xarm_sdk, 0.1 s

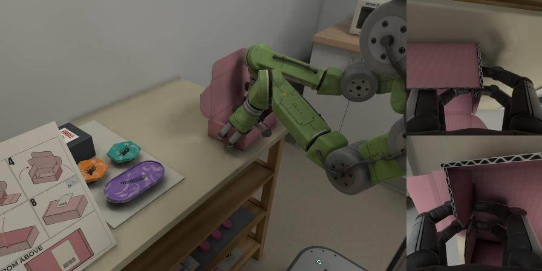R 511 -112 2, 1 -23 -97, -4 97 -23, 2, tips 19 -13 130, 18 5 127, -18 8 128, -18 -10 130. L 481 109 19, 44 6 -90, -7 100 3, 9, tips 18 12 126, 18 -13 127, -18 -12 130, -18 12 127. Base. Camera -2 785 603, 54 -62 -57, -75 -67 1
right.set_servo_cartesian([510.8, -112.2, 2.3, -166.6, 0.3, -177.6])
right.set_gripper_position(13)
right.move_thumb(19.2, -13.4, 129.7)
right.move_index(18.4, 4.5, 127.0)
right.move_middle(-18.4, 7.6, 127.6)
right.move_ring(-18.4, -9.8, 129.8)
left.set_servo_cartesian([481.4, 109.5, 19.1, 177.9, 26.0, -176.7])
left.set_gripper_position(61)
left.move_thumb(18.4, 11.6, 126.0)
left.move_index(18.4, -13.5, 127.0)
left.move_middle(-18.4, -11.5, 129.6)
left.move_ring(-18.4, 12.2, 127.0)
base.move(0.0, 0.0, 0.0)

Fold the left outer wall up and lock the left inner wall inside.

right.set_servo_cartesian([510.3, -112.8, -0.8, -166.2, 0.0, -177.8])
right.set_gripper_position(67)
right.move_thumb(19.2, -17.9, 129.6)
right.move_index(18.4, 12.0, 128.5)
right.move_middle(-18.4, 13.6, 129.1)
right.move_ring(-18.4, -14.7, 129.7)
left.set_servo_cartesian([481.4, 108.7, 18.9, 177.7, 25.9, -176.9])
left.set_gripper_position(0)
left.move_thumb(18.4, 3.0, 120.3)
left.move_index(18.4, 2.2, 115.1)
left.move_middle(-18.4, 13.8, 108.1)
left.move_ring(-18.4, -9.8, 112.2)
base.move(0.2, 0.0, 0.0)
